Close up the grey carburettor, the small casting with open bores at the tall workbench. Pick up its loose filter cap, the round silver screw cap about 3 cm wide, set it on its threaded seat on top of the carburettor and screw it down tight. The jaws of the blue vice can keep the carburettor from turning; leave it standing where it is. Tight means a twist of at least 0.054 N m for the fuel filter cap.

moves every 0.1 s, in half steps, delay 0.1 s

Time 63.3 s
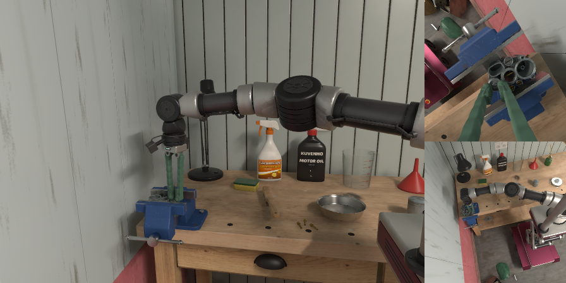C513 R472591470497600503426495567010e550519429

R501528489496602501500
R501528489496604501500
R500528492496604501500
R500528492496602501500
R500528492496604501500
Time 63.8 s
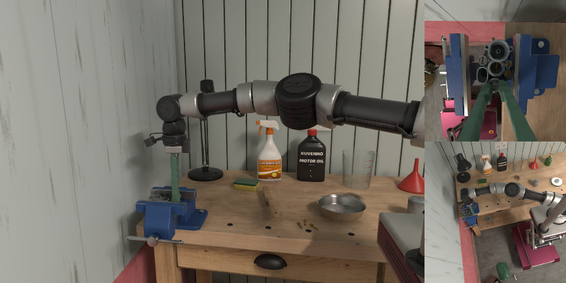C513 R472591469497600502512498599010e550518428

R498528494498604499500
R500528494498596499500
R500528494498560501500
R501528496498522501500
hold
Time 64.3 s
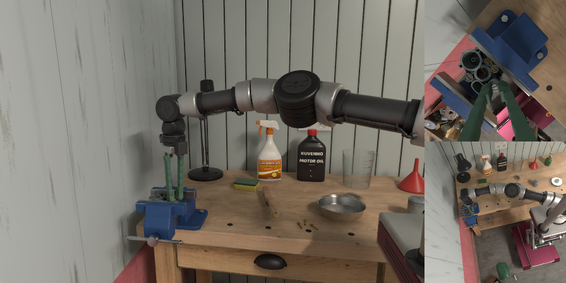C513 R472591469496600502575502566010e549516427

hold
R502520493
R504512493e504524513
R504502493e503522511
R504494493500496500500e500518508
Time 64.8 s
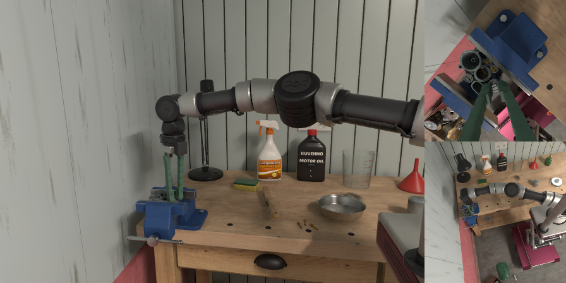C513 R472591469497600502576501565011e550516428

R505492494502460499500
R503492497504422499500
R503496497504404499500
R503498497504400499500
R503498497504400499500
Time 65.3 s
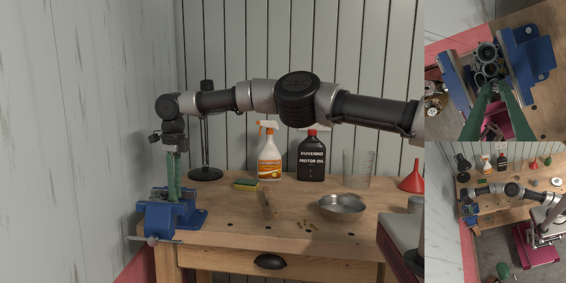C513 R472590469497600502527499596011e550516428

R503498497504400499500
R503500497503400497500
R503500497503400497500
R503500495502398499500
R503500495504398499500
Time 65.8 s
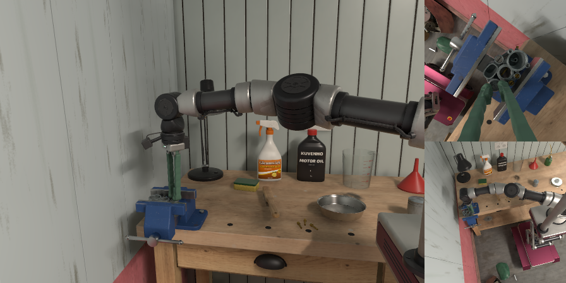C513 R471590470497600502437496578011e549518427

R503500497504400499500
R502500493504400499500
R502500493504400499500
R503498495504398499500
R502498493504400499500e498528507
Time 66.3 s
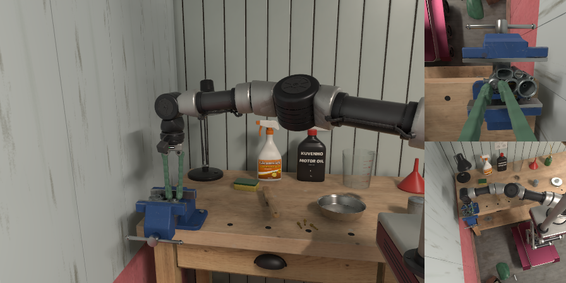C513 R471590470497600503400497494011e549518428

R502500493502408499500
R505510496502444499500
R505518494502480499500
R504520493
R504528493500506500500
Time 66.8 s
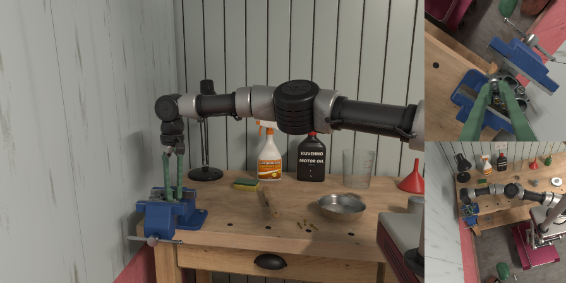C513 R471591470496600503417498444011e549521428

R505530494498542501500
R505530494498580499500
R505530494498598499500
R506528492496602499500
R506528492496602501500
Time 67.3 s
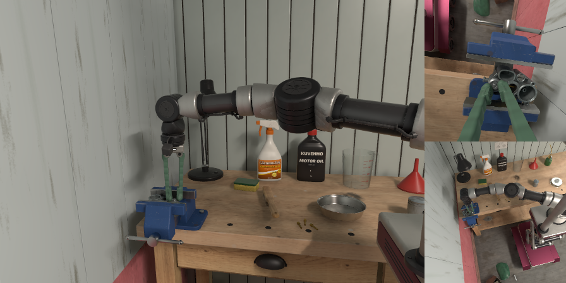C513 R471591470496600503400496507011e549520428

R504528493496604501500
R503528491496602501500
R503528491496604501500e499532509
R501528489496604501500e500534508
R500528487494604502500
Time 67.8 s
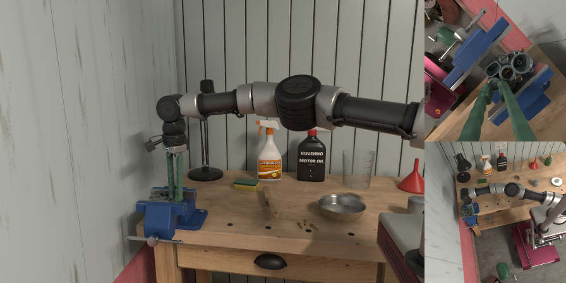C513 R472591470497600503440496580010e550519429

R498528488496604501500
R499528490496602501500
R497528490496602501500
R498528492496604501500
R498528492498602501500
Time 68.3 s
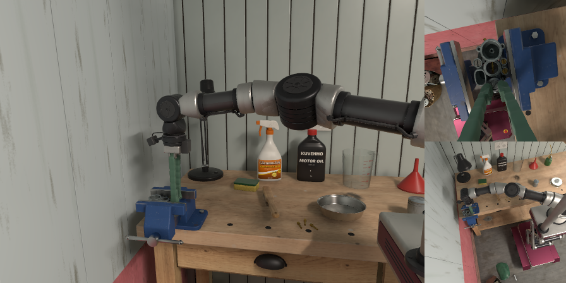C513 R472591469497600502530499595011e550518428

R498528492498596501500
R498528494498560499500
hold
R500528494500506500500
hold
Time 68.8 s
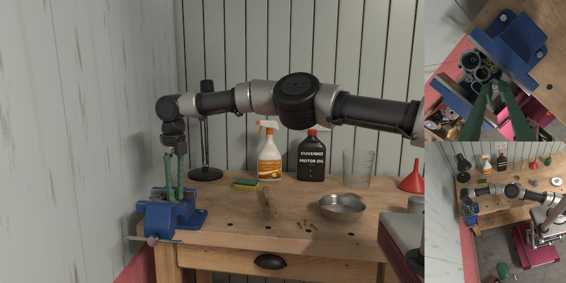C513 R472591469497600502576501565011e549518427

hold
R502520493
R504512493
R504502493
R504494493499494498500
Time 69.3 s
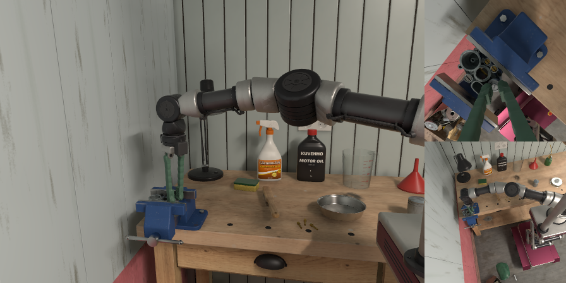C513 R472591469496600502576502565011e550515428

R506492494501456498500
R507492496504416499500e511518515
R508496498504396499500
R506500500504394499500
R502498499504392499500
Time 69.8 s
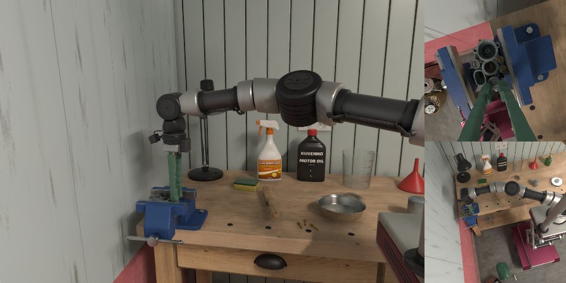C513 R473590469497600502523499597011e551516429

R502496499504392499500
R502498499504392499500
R502500499504392499500
R499500498504390499500
R499500498504400499500
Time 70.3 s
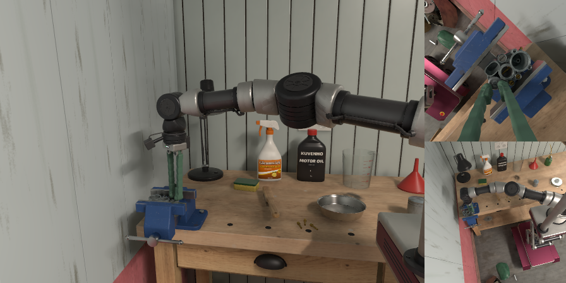C513 R472590470497600502429496570011e551517429

R501508496502438499500
R503518495502478499500
R505522494
R505526496500508500500
R505528496498542501500
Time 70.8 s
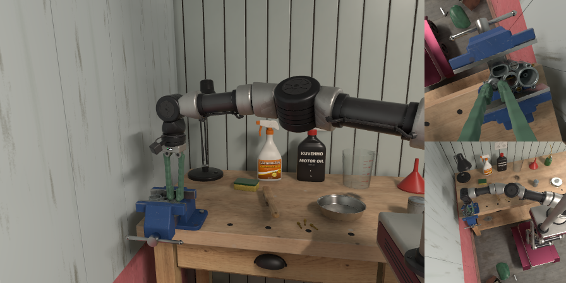C513 R472591470496600502409495540011e549519428

R506528494498580501500e507526517
R508528491498596501500
R505528488496600501500
R502528487496602499500
R502528487496602499500
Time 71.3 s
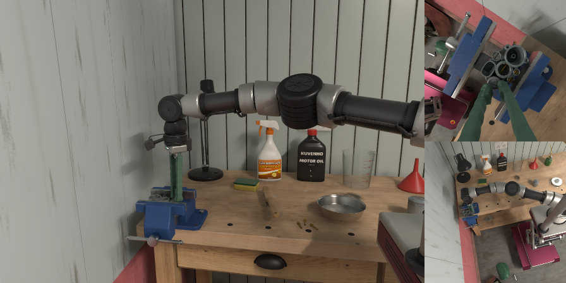C513 R473591470496600503460496592010e551518430

R500528485496600501500
R498526488496594501500
R499520490498560501500
R500510492
R500500494
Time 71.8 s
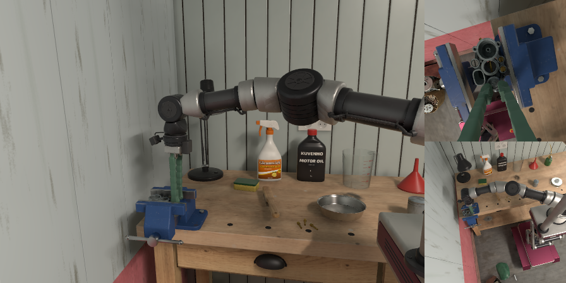C513 R473591469496600502531499595011e552515430

R500492494499496498500
R501490496502460499500
R503494497504422499500
R505496503504404499500e500530508
R500500500504402499500
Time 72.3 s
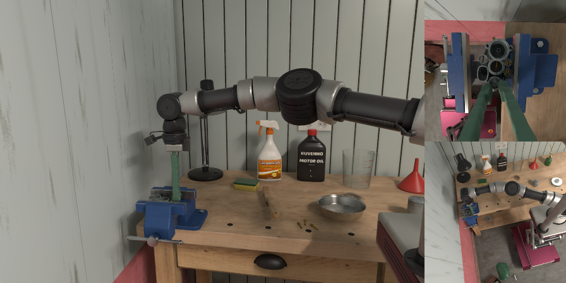C513 R473590469497600502484497599011e551516429

R502500499504400499500
R501496498504402499500
R501498498504400499500
R499502496504408499500
R501510496502442499500
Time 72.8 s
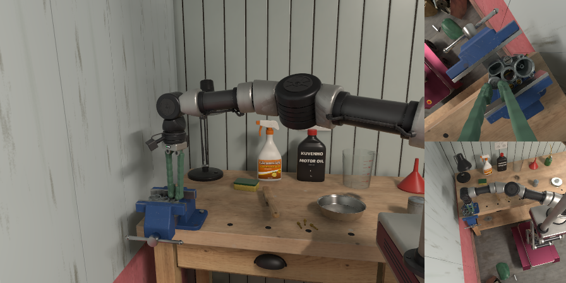C513 R472590470497600503412496547011e550518429

R503516495500480500500
R505520496
R505526496502506499500
R505528494500542500500
R506528494498580501500
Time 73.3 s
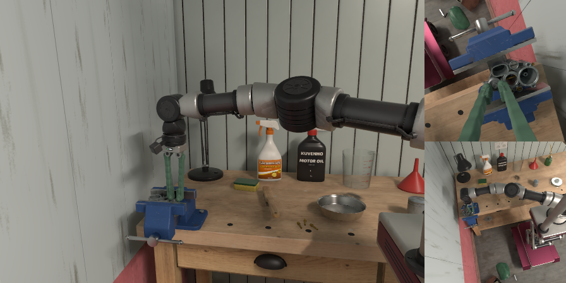C513 R472591471496600503410495543011e550519428

R506528492496598501500e505526515
R505528490496602499500
R502528487496600501500
R500528485498600501500
R498528486498600501500
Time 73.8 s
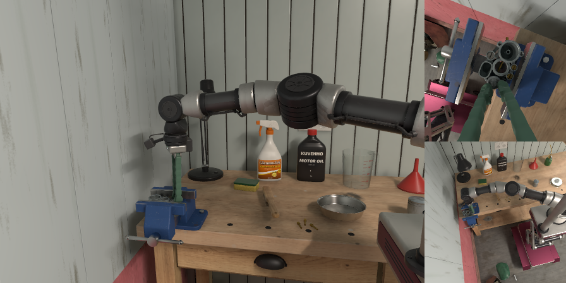C513 R473591470496600502487497599010e552517430

R496528487496596501500
R497528490498562501500
R498528492499522498500
R498528494
hold
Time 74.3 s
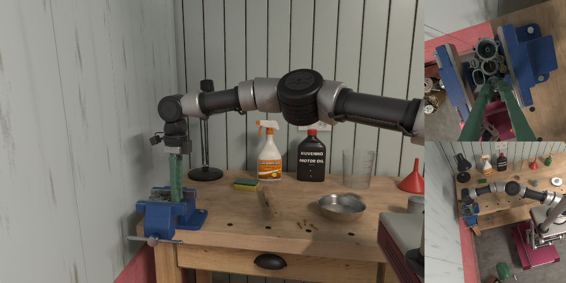C513 R473591469497600502531499595010e551516430

R498526494
R500520494
R503510495
R503502495
R503494495500496500500
R501490496502460499500
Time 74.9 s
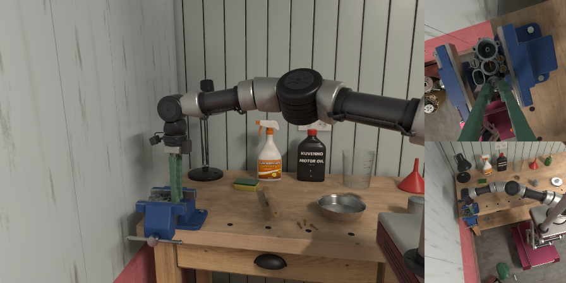C513 R473591469497600502531499595011e552515430

R499492498504422499500
R499498498504406499500
R500498500504400499500
R502498501504400499500e495534506
R502498499504402499500
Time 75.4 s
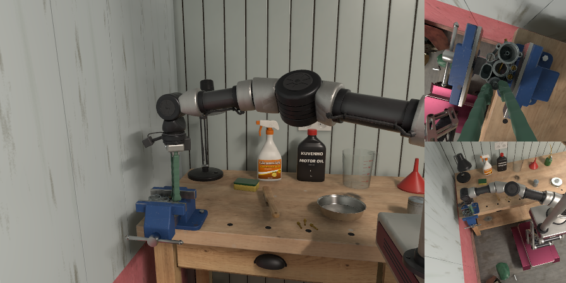C513 R472590470497600502465497594011e551516429

R502500499504400499500
R499500496504406499500
R500508494502444499500
R503516495500480500500
R505522496
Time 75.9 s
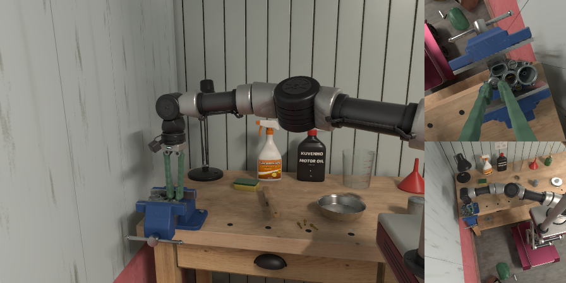C513 R471591470497600502408496539011e549520428

R505526496502508499500
R507528496500542500500
R506528494498580501500
R508528491496596499500
R505528490496602499500
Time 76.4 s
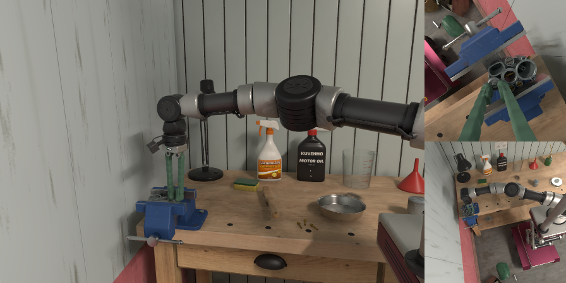C513 R472591471496600503423495564010e550518429

R505528488498600499500e505528511
R502528487498602501500e507524515
R502528487496600501500
R500528487496594501500
R501520489498560499500
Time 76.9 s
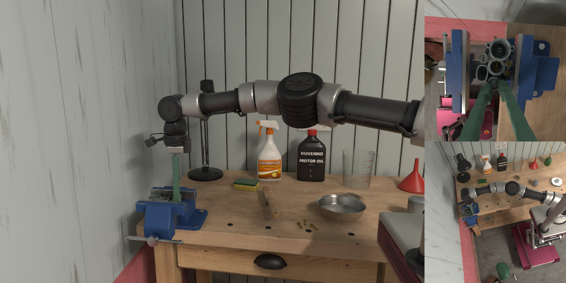C513 R473591469496600503506498600010e552517430

R500510492499524498500
R500500494
R500492494500496500500
R503490495502460499500
R504492499502422499500
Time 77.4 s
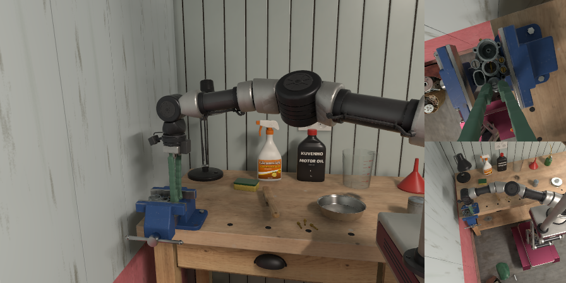C513 R472590469497600502526499597011e551516429

R502496501504406499500
R502500499504400499500
R502498499504400499500
R502498499504400499500
R499500498504400499500
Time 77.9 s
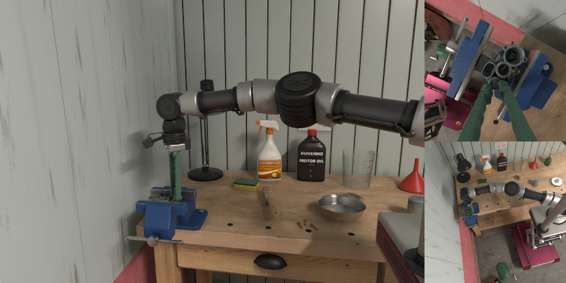C513 R472590470497600502449496586011e551517429

R501502496504408499500
R503508495502442499500
R503516495
R503522495500496500500
R505526494500506500500
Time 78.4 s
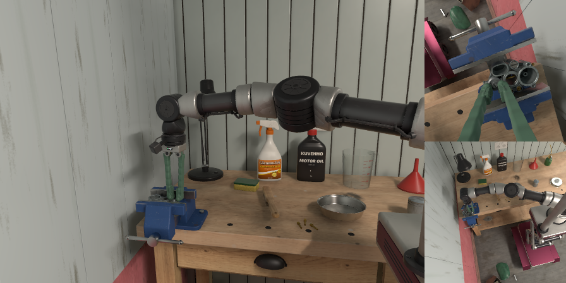C513 R472591471496600502408496539011e549519428

R506528494500542500500e505530515
R506528492498580501500
R505528490496598501500
R505528488496602499500
R502528487496600499500
